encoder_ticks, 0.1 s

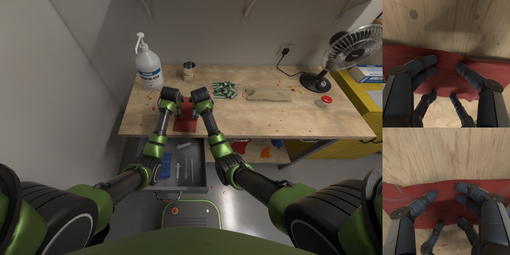R joints -20 25 84 -11 -70 -154, 653 -22 919, 1 11 -99, -100 7 0, 32, tips 0 -25 146, 12 24 146, -12 24 146. L joints -14 24 86 -3 -69 -167, 657 72 918, -1 -10 -99, 100 -5 0, 33, tips 0 26 145, 12 -24 146, -12 -25 146. Torso joints 647. Base. Head 0 58. Camera 102 0 1639, 53 0 -85, 0 -100 0
1822,2336,2999,1917,1251,299,32,0,-25,146,12,24,146,-12,24,146,1893,2318,3027,2017,1258,147,33,0,26,145,12,-24,146,-12,-25,146,647,0,0,2048,2049,2708

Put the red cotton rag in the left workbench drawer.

1822,2336,2995,1918,1254,300,33,0,-26,145,12,25,146,-12,24,146,1893,2317,3025,2018,1259,147,20,0,17,143,12,-18,145,-12,-18,145,647,0,0,2048,2048,2708
